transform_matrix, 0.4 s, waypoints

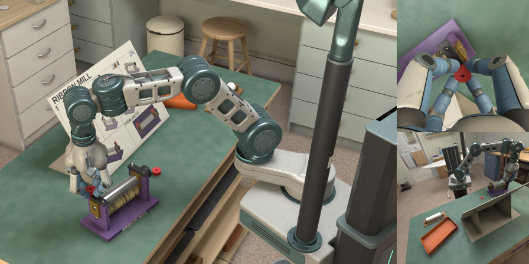R 380 516 133, 0 0 -100, 94 35 0, 21, tips 0 -20 156, 20 0 157, 0 19 156, -20 0 156. Base. Camera -579 1028 1090, 59 -55 -59, -67 -74 2
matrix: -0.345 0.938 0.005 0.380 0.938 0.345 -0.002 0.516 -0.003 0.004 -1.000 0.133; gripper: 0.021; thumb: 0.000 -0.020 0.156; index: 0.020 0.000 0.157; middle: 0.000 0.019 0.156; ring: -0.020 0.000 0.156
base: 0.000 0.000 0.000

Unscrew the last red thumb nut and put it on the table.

matrix: -0.951 0.309 0.003 0.380 0.309 0.951 0.003 0.515 -0.002 0.004 -1.000 0.135; gripper: 0.006; thumb: 0.000 -0.006 0.149; index: -0.004 0.000 0.143; middle: 0.000 -0.002 0.143; ring: 0.003 0.000 0.143
